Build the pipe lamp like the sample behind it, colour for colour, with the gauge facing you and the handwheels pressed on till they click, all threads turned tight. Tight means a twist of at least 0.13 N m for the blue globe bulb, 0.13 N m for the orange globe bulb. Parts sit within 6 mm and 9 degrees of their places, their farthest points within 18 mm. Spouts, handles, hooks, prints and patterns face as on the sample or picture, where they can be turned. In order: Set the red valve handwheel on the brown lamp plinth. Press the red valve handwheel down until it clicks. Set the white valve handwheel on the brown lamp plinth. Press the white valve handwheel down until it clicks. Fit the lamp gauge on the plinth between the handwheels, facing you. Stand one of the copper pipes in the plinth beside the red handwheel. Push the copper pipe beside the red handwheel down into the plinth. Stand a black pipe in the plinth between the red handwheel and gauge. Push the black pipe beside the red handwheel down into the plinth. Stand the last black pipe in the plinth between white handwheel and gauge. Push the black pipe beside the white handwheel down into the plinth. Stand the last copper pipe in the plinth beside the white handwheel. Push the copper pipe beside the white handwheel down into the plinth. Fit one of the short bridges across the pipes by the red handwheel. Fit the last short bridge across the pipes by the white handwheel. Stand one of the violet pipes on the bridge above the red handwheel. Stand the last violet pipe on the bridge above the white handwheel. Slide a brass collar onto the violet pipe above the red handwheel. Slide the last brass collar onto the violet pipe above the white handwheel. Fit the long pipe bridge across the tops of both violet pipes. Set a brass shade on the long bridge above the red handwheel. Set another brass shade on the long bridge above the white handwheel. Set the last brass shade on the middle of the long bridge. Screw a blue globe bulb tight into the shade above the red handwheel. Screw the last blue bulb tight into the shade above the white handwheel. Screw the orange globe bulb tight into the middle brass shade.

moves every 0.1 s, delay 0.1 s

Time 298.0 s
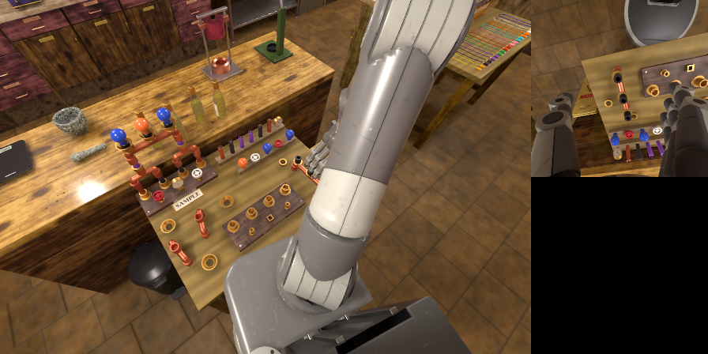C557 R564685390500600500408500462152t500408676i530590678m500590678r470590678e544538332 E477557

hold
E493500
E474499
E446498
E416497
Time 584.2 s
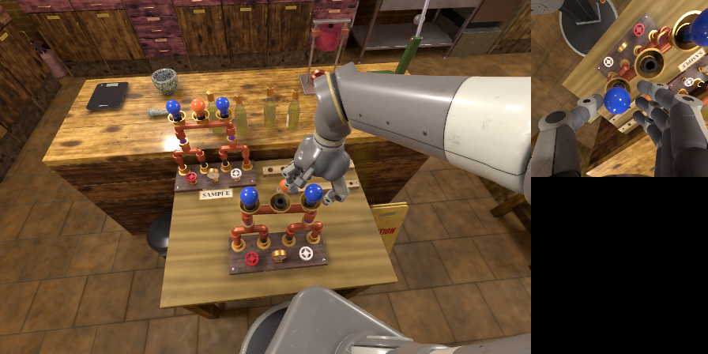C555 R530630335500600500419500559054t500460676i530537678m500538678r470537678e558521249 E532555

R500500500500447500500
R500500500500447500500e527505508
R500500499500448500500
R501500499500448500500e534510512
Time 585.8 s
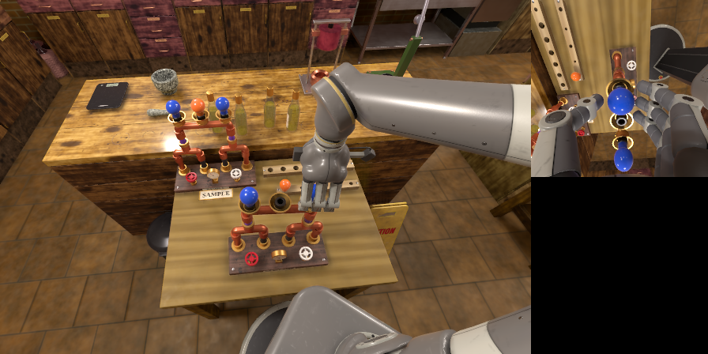C555 R530630334500600500494500400052t500461676i530536678m500537678r470536678e592534262 E532555

R500500498t500505500i500495500m500494500r500494500
R500500500t500505500i500495500m500500499r500495500
R500500501t500501500i500495500r500495500
R500500501500504500500t500505499i500498500m500494499r500498499
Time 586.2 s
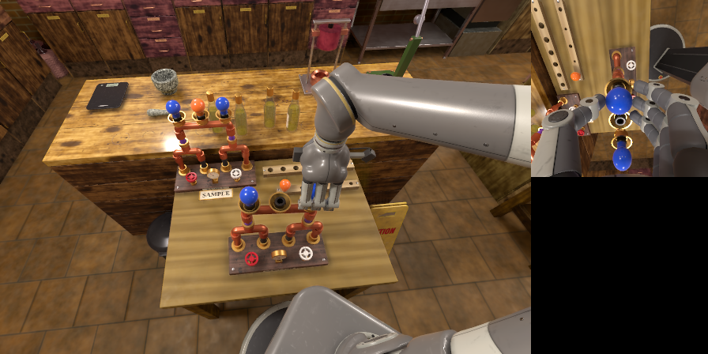C555 R530630334500600500494500400044t500465676i530530678m500533678r470530678e592534262 E532555

R500500501500523500500t500516495i500494498m500486497r500493497
R501500500500543500500t500527490i500489496m500481495r500488496e478486487
R501500500500552500500t500529489i500488496m500480494r500488496
R501500500500555500500t500526490i500491498m500476494r500491498
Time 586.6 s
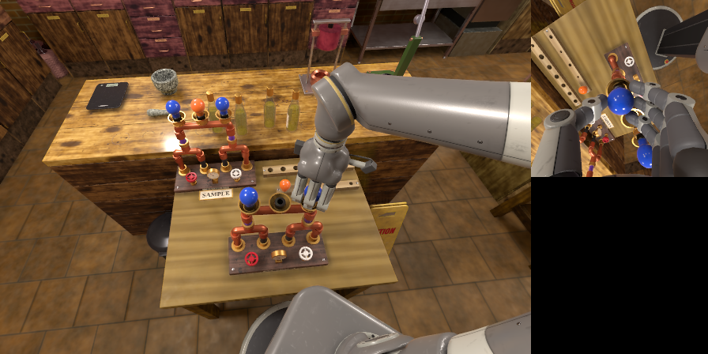C555 R531630334500600500451500413040t500471675i530522675m500534678r470521675e587530260 E532555

R501500500500556500500t500521493m500476495e465485482
R500500499501555500500t500517494i500499500m500478496r500499501
R499500499501555499500t500513496i500502501m500480497r500503502
R500501499500555499500t500510497i500504501m500483497r500505502e465491488
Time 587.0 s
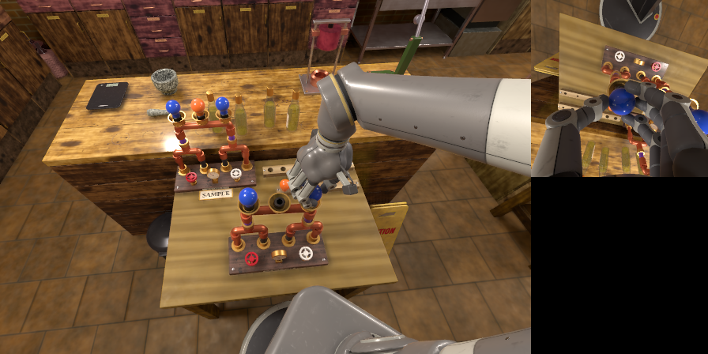C555 R531630334499600500400499491040t500471675i530517675m500535679r470516675e569523251 E532555

R500501499500554499500t500507498i500506502m500485498r500506502
R499501499500552499500t500503499i500507502m500487498r500506502
R500501498499550499500t500503499i500506502m500489498r500505501
R500501499499548499500m500489498
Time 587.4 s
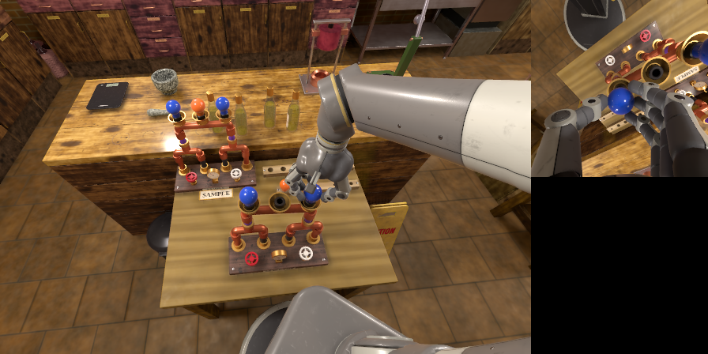C555 R531630334499600500425499566041t500468676i530524677m500533679r470523677e560521248 E532555

R499501499500548499500t500508498i500500501m500486497r500501500e487498497
R499501499500548499500t500513496i500497499m500485497r500497499
R499501499500548500500t500516496i500495499m500484497r500496499
R499501500500548500500
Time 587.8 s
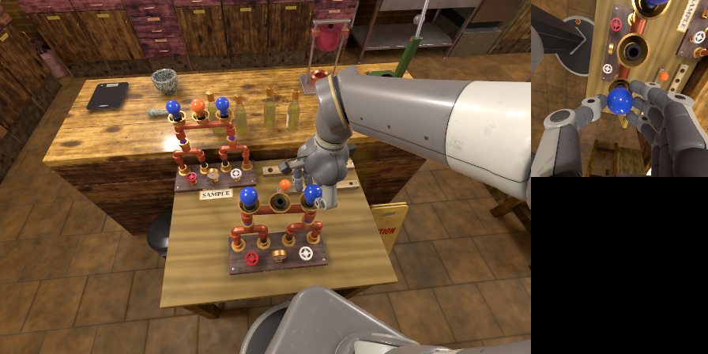C555 R530630334500600501491499600040t500469676i530523677m500533679r470522676e557521247 E532555

R499501500499548500500t500513496i500499499m500486497
R499501500499548500500t500509497i500501500m500486497r500501500
R499501500499548500500t500506499i500503501m500488498r500503501
R500501500499548500500t500504499i500504501m500488498r500504501e493500500
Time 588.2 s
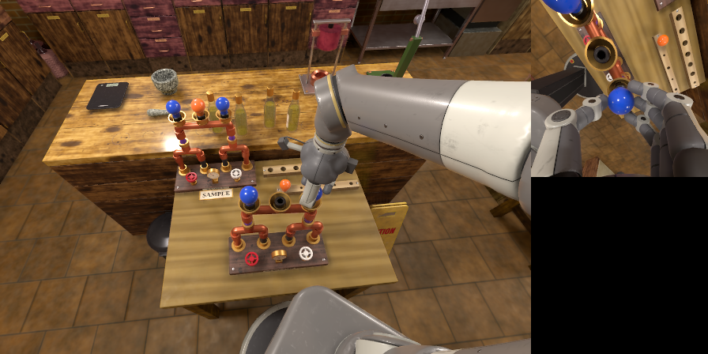C555 R530630334500600500553500585041t500470676i530522676m500534679r470521676e555521247 E532555

R500501500500548500500t500504499m500489498
R499501500500549500500
R500501500500548500500t500506498m500487497
R500501501500548500500t500509498i500499500m500485497r500499500
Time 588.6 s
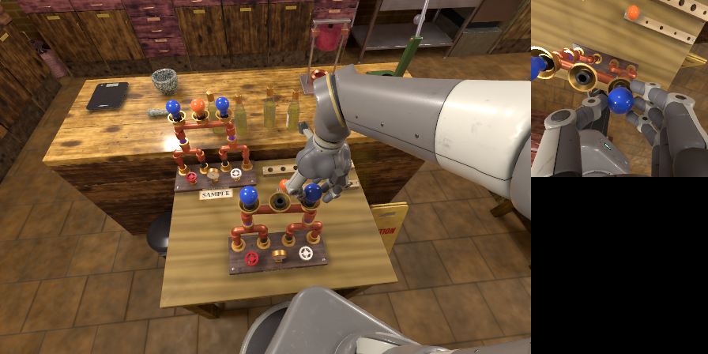C555 R530630334500600500599500516041t500468676i530525677m500533679r470524677e553521247 E532555

R500501501500548500500t500510497i500498499r500498499e492499501
R500501501500548500500t500511497i500497499m500484497r500497499
R500501501500549500500
R501501501500548500500t500510497i500499500m500485496r500499500
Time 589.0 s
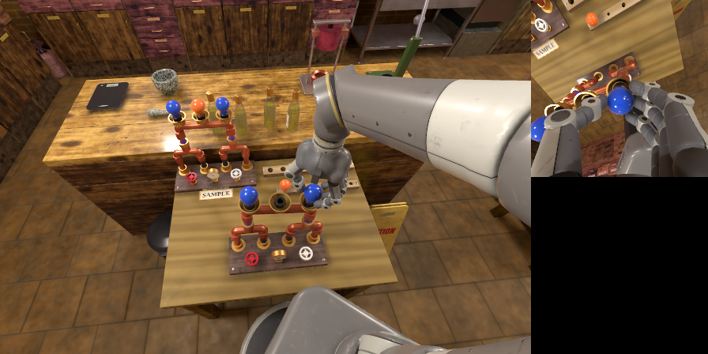C555 R530631335500600500588500452041t500469676i530523676m500533679r470522676e552520247 E532555

R501501501500548500500m500487497
R501501501500548500500t500508498i500501500r500501500
R501501501500544500500
R501501501500527500500
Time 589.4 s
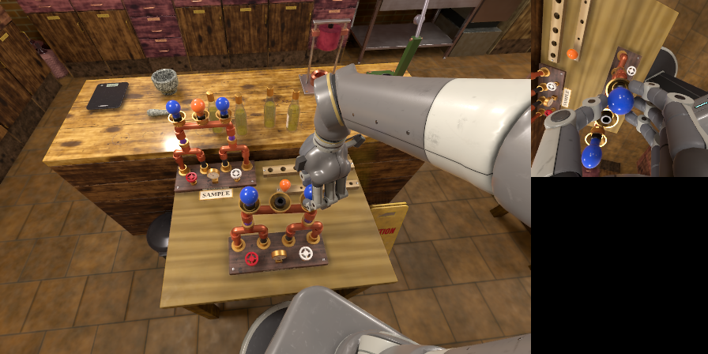C555 R530631335500600499532499405041t500469676i530523676m500533679r470522676e551520248 E532555

R501501501500509500500m500485496
hold
R500500500t500510498i500499500m500484496r500499500
Rt500510497
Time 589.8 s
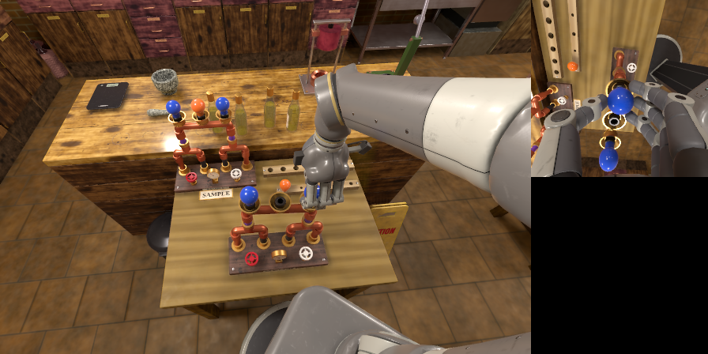C555 R530631335500600499516499401040t500469676i530524676m500533679r470522676e550521248 E532555

Rt500508498m500488497
R500501499t500503499m500496499
Rt500499500i500502500m500501500r500502500
R501500498t500497500i500503500m500502500r500503500
R501500498501496500500t500496500i500505500m500503500r500505500
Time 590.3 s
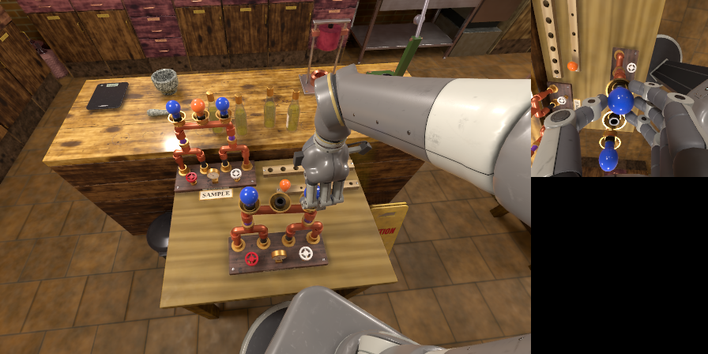C555 R530631335500600499516499401043t500468676i530524676m500535679r470522676e551521248 E532555

R501500499501479500500t500495500i500505500m500504500r500505500
R501500500500460500500t500493500i500510501m500505499r500511501
R500500500499453500500t500495500i500509501m500501499r500510501
R500500500500452500500i500507501r500508501
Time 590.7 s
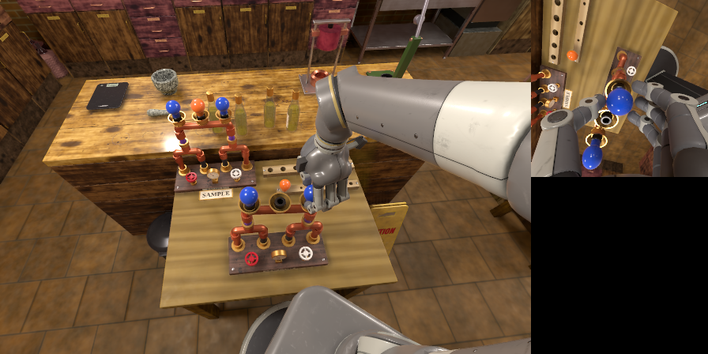C555 R531631334500600500555500416053t500462676i530532677m500539679r470531677e553521248 E532555

R500500500500452500500i500504501e500501500
R501500500500452500500m500499500r500503501
R500500501500452500500
R500500501500452500500
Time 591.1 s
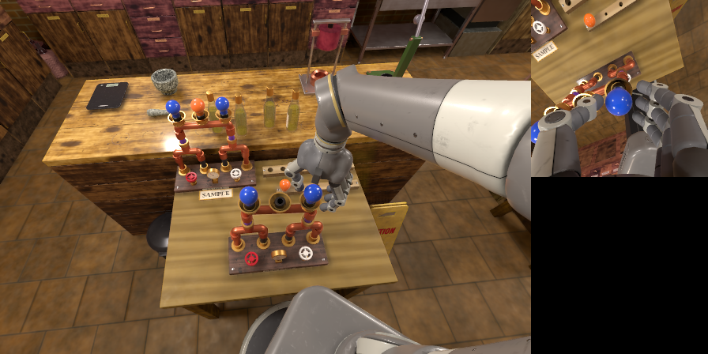C555 R531631334500600500594500467054t500461676i530537678m500538678r470536678e553521248 E532555

R501500500500452500500e499500500
R500500500500451501500
R499500500500452500500
R500499501500452500500
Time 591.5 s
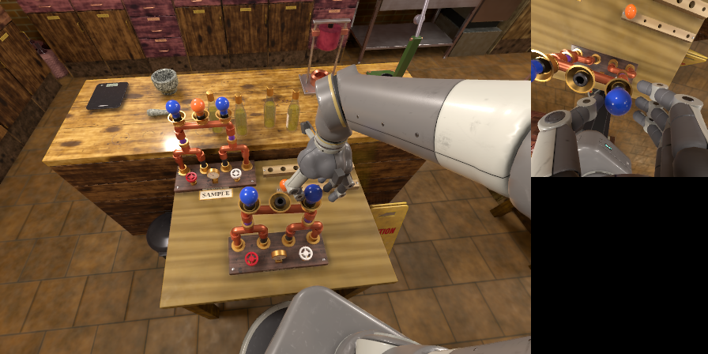C555 R531631335500600500587500549054t500461676i530537678m500538678r470537678e554521248 E532555

R500500500500452500500
R500500500500452500500e501500501
R500500500500452500500
R499500500500451500500
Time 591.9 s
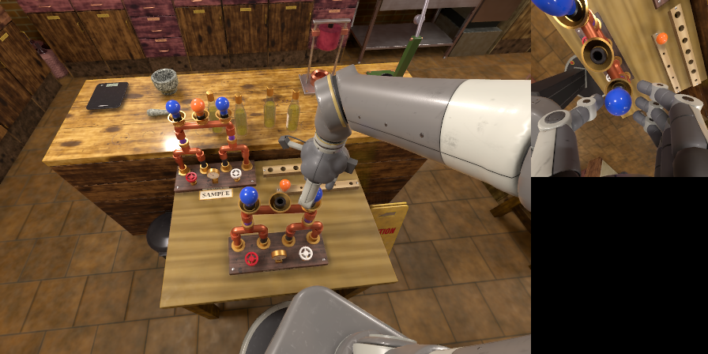C555 R530631335500600500539500592054t500461676i530537678m500538678r470538678e555521248 E532555

R500500500500450500500
R500500500500450500500e508501503
R500500500500449500500
R499499500500448500500
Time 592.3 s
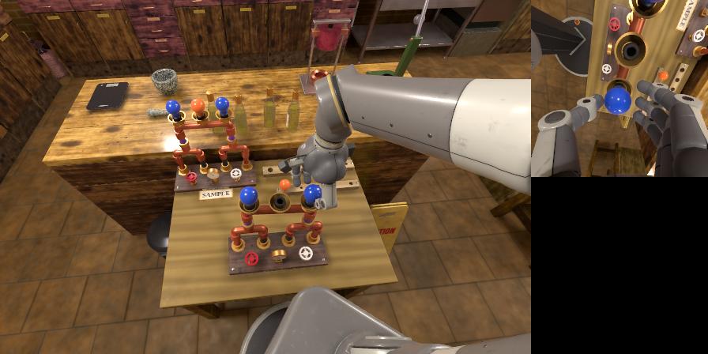C555 R530631335500600500455500589054t500461676i530537678m500538678r470538678e561522250 E532555

R500500500500447500500e527506509
R501500499500447500500
R500500499500447500500
R500500500500447500500e532512515
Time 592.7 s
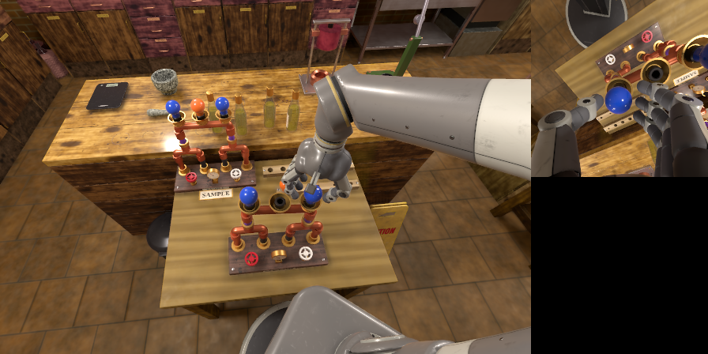C555 R530631335499600500404499527054t500460676i530537678m500538678r470538678e577526255 E532555

R500500500500448499500
R500500499500448499500
R500500499500447500500
R501500500500447500500
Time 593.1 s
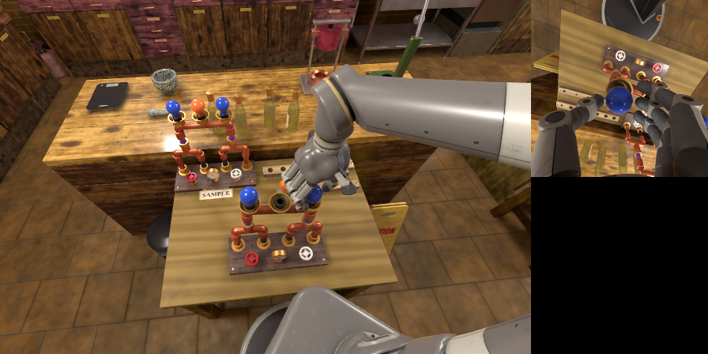C555 R530631334500600500410500457054t500460676i530537678m500538678r470538678e587530260 E532555

R501500500500447500500
R499500500500448500500
R500500500500450500500
R501500500500460500500
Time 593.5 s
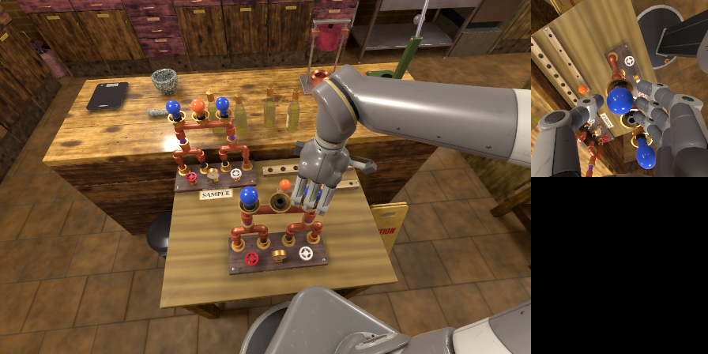C555 R530631334499600500470500405054t500460676i530537678m500538678r470538678e598538266 E532555

R500500499500480499500
hold
R499499500500500500500
hold
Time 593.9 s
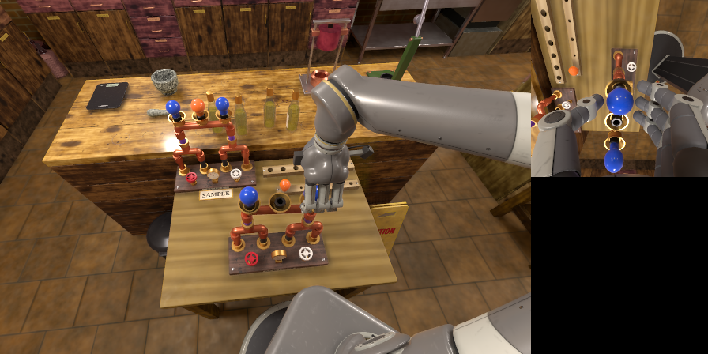C555 R530631334500600500507500400054t500460676i530537678m500538678r470538678e601541269 E532555

R501500500
hold
Rt500503500i500497500m500496500r500496500
Rt500511500i500488500m500488500r500488500
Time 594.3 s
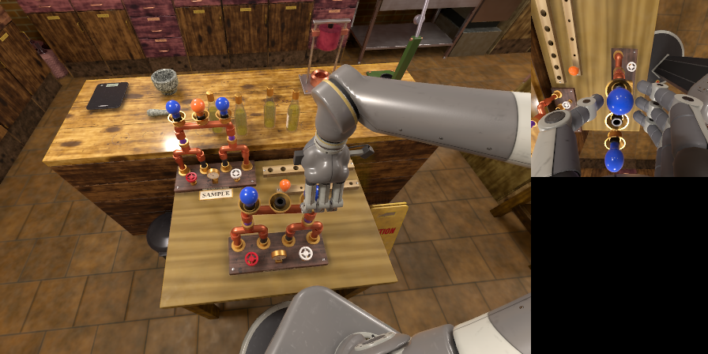C555 R530631334500600500507500400054t500460676i530537678m500538678r470538678e602541269 E532555

R500501499t500512500i500488500m500488500r500488500
Rt500512500i500488500m500492500r500488500
Rt500502500i500501500m500497499r500501500
Rt500507498i500501499m500492498r500500499
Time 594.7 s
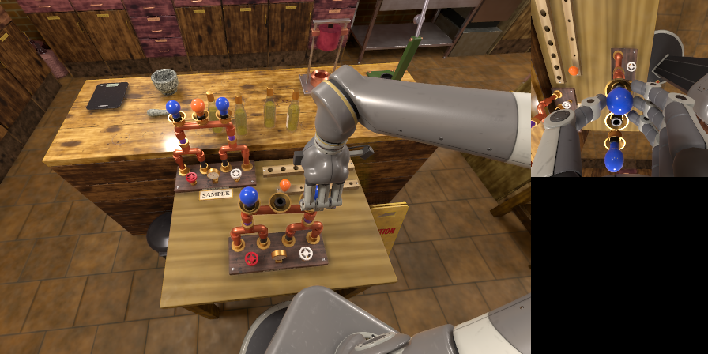C555 R530631334500600500507500400042t500468676i530524678m500533679r470524678e601541269 E532555

Rt500513495i500498498m500488496r500498498
R500501500t500515495i500495498m500487497r500495498
R500501501t500517495i500493498m500484496r500493498
Rt500515496m500482496
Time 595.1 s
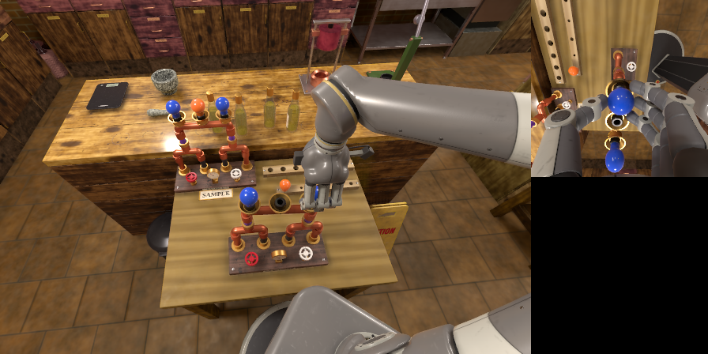C555 R530631334500600500507500400041t500470675i530523676m500534679r470523676e601541269 E532555

R500500501
R500500501i500498500m500480495r500498500
R500500502
hold
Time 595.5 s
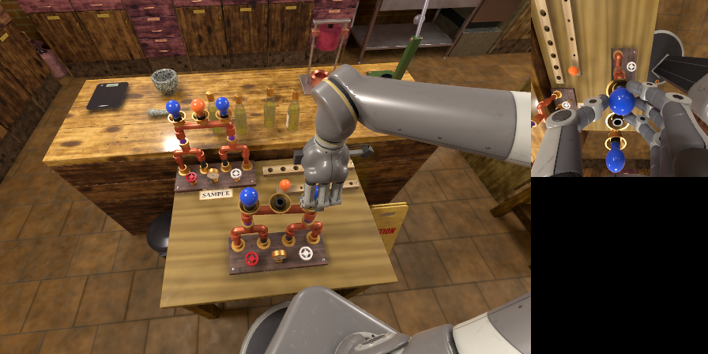C555 R530631335500600500507500400040t500471675i530519675m500535679r470518676e601541269 E532555

R500500501500502500500
R501500501500517500500
R501500501501535500500
R501500500501543499500
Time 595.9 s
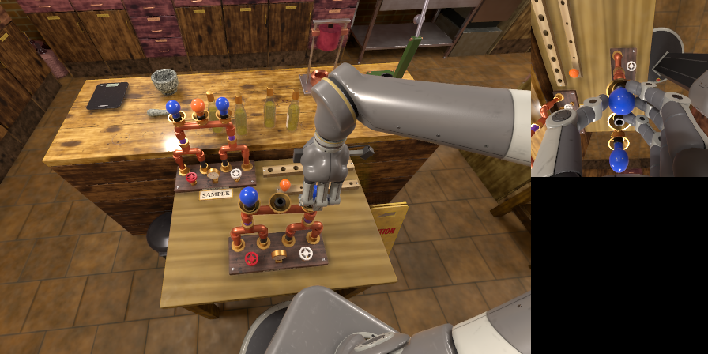C555 R530631335500600499496499400040t500471675i530518676m500535679r470518676e600540269 E532555

R501500500500545500500
R501500501501545500500
R502501500501543500500
R501501499500528500500
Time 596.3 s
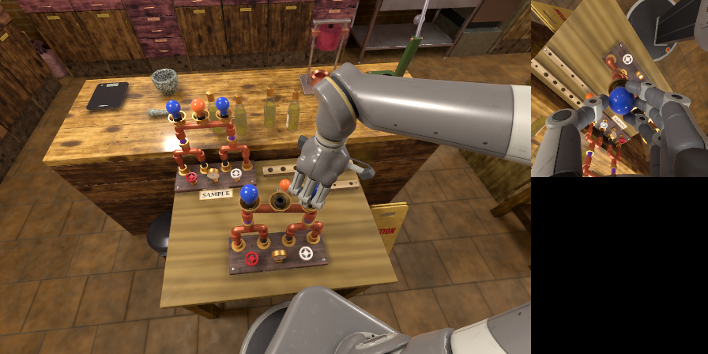C555 R531631335500600500434500425040t500471675i530518676m500535679r470518676e593535264 E532555

Rt500515495i500498500m500478495r500499500
R501501500500502500500
hold
Rt500512497i500499500m500482496
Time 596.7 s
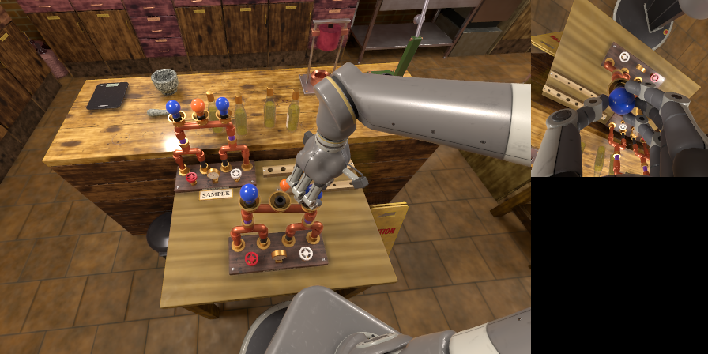C555 R531631335500600500418500443040t500472675i530517676m500535679r470517676e590533262 E532555

Rt500505499i500500499m500493499
R499501499t500499500i500501500m500501500r500501500
Rt500498500i500502500m500502500r500503500
R499502499t500497500i500504500m500503500r500504500
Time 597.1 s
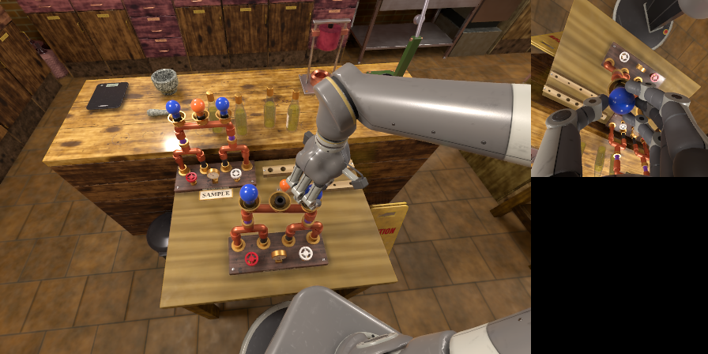C555 R531631335500600500418500443044t500470676i530518675m500537679r470518676e590532262 E532555

R498501499t500496500i500505501m500504500r500505501
Rt500488500i500519502m500509500r500517502
R499500498t500487500i500518502m500505499r500517502
R499500498t500492500m500500499r500514501
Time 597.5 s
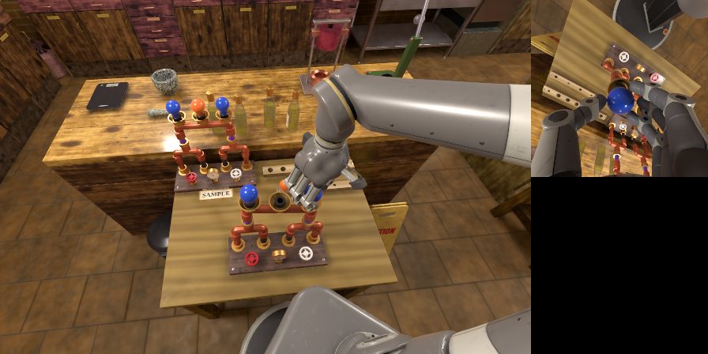C555 R530631334500600500418500443060t500460676i530533677m500544679r470532677e590532262 E532555

R499497499t500497500i500506501m500496499
R500493500t500501500
R500486500t500501500i500502500r500502500
R500480500i500501500e496497492
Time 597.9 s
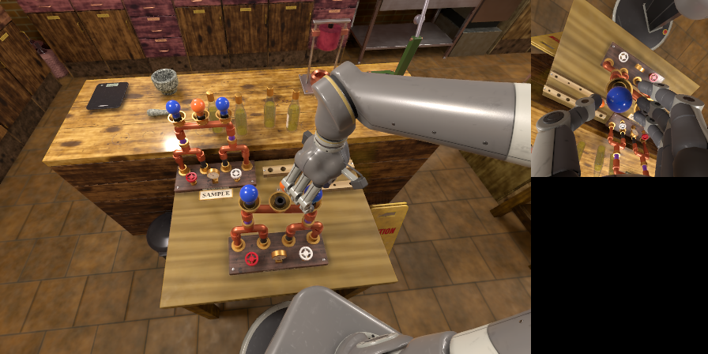C555 R530628334500600500418500443059t500458676i530539678m500540678r470538678e590532260 E532555

R500478500
R500478500
R500483501
R500490500
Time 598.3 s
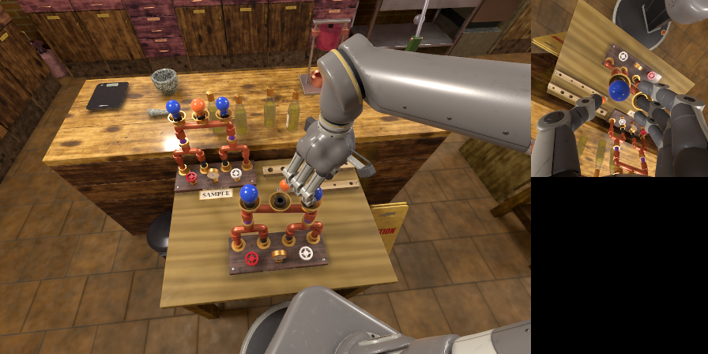C555 R530619334500600500418500443058t500458676i530539678m500540678r470539678e589531258 E532555

hold
R500499500
hold
hold
R500495501500499500500
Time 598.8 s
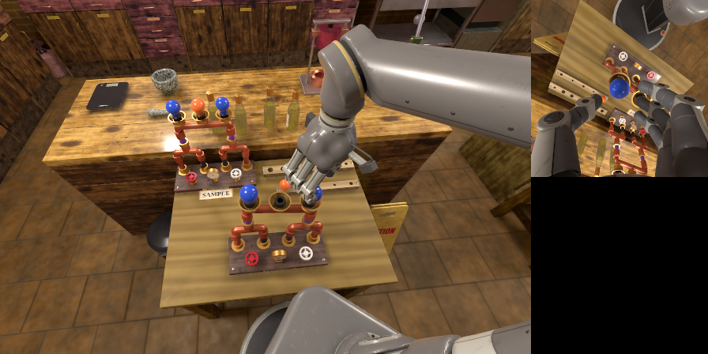C555 R530617334500600500418500443058t500458676i530539678m500540678r470539678e589531257 E532555

R499491504500497500500
R497491515500495500500
R496494527500493500500
R494501533500494500500e476494520
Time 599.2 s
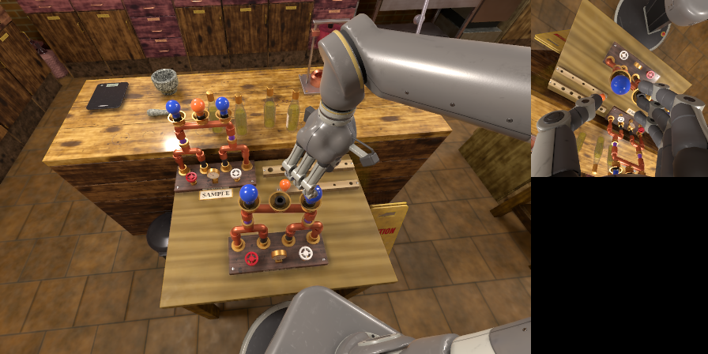C555 R530614338500600500420500440058t500458676i530539678m500540678r470539678e588531260 E532555

R494508534501496500500e475496522
R494510534501496500500
R495514537501496500500
R495519541501496500500
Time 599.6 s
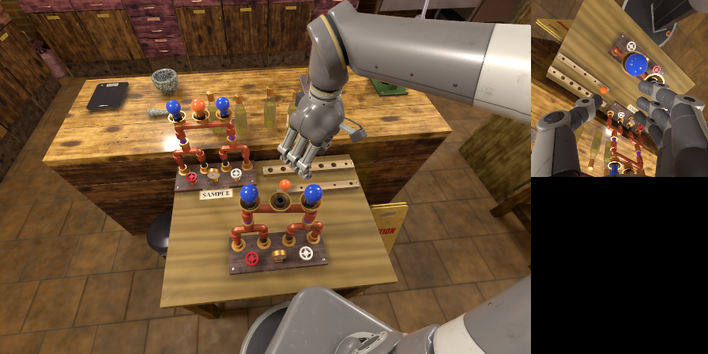C555 R527617355500600499426500433058t500458676i530539678m500540678r470539678e580533276 E532555

R493522542501495500500
R493524543501494500500
R494528542501494500500
R494533539501494500500
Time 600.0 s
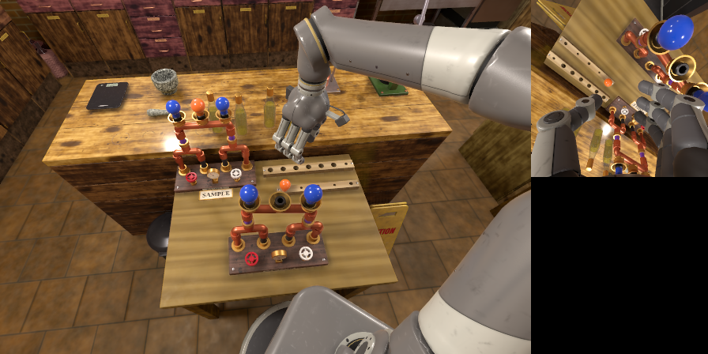C555 R525626371500600499431499428058t500458676i530539678m500540678r470539678e579540291 E532555

R494537534502494501500
R495541529502493501500e501530531
R497544523501493500500e501530528
R498547519501494500500
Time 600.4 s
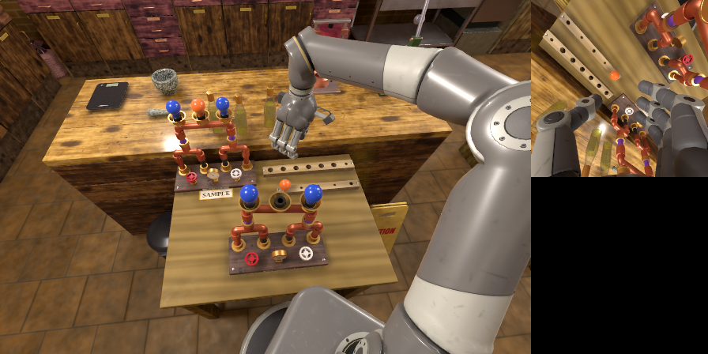C555 R522644388500600499440499420058t500458676i530539678m500540678r470539678e577557311 E532555

R498549514501494501500
R499550508501494501500
R499551504501494500500
R500551502501494500500e506526514
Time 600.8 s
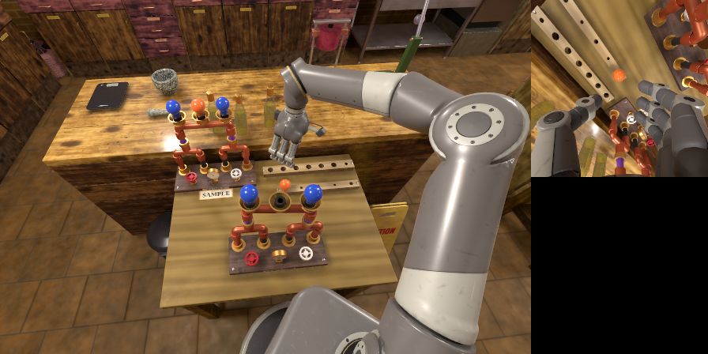C555 R521666393500600499447499415058t500458676i530539678m500540678r470539678e576568319 E532555

R500551500501495500500e507527513
R501549500501495501500e504526512
R500543500501495501500e502523510
R500536499501496500500e501519508
